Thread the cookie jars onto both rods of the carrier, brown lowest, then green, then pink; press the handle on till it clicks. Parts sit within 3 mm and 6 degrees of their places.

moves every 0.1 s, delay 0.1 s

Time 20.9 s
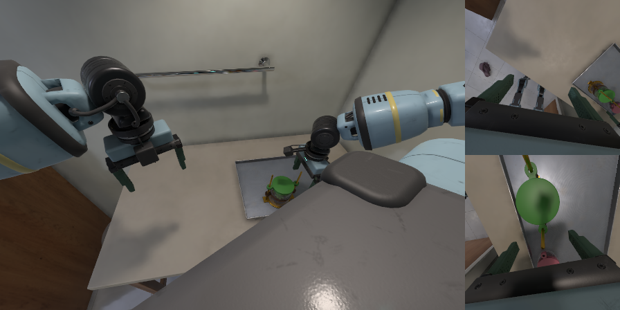C546 R565629343500600500481500598100e618528310 L456583312500600500585500553110e402538258

R552507505500495499500
R551510505500495499500
R548514505499496500500
R542516505499496500500
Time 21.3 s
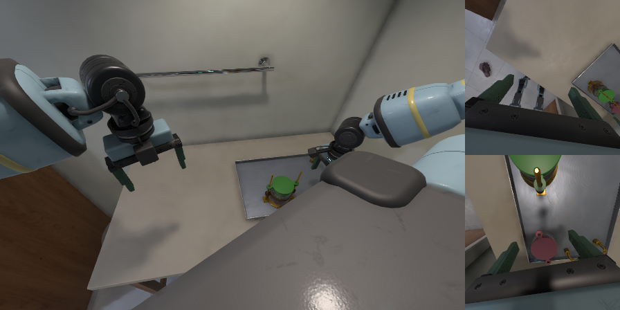C546 R586632346500600500474500596100e618519306 L456583312500600500585500553110e401538258

R528518503
R516515501
R506508500
hold
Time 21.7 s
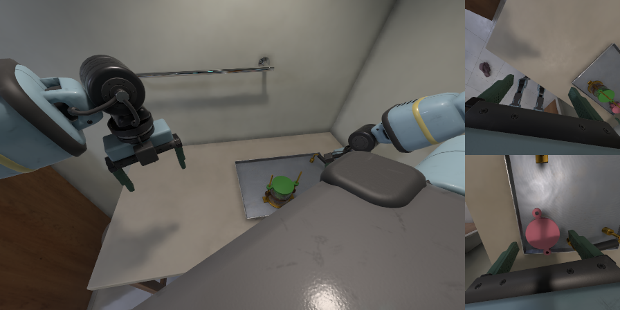C546 R600639347500600499470501595100e620523305 L456583312500600500585500553110e401538258

hold
hold
R501510500501500500500
R502520501501499500500
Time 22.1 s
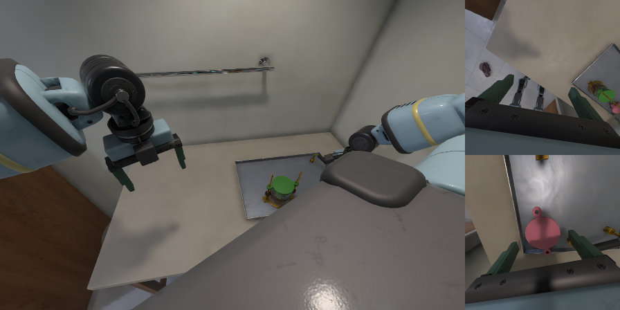C546 R600639347501600500470501595100e620523305 L456583312500600500585500553110e401538258

R501524501
R501521501
R501516500
R500511500500500500460
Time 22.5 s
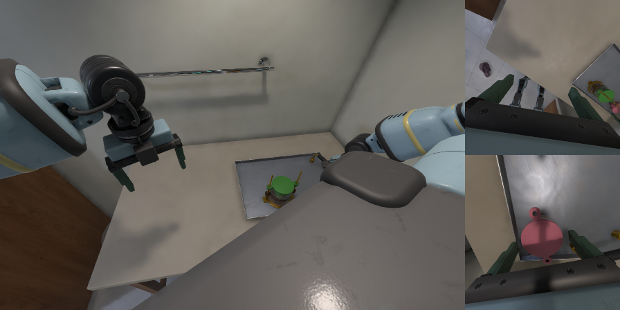C546 R601648347500600500469500595100e621531307 L456583312500600500585500553110e401538258

R499506500501500500460
R500503500501500499460
R500501500500500500460
R500501500500500500490
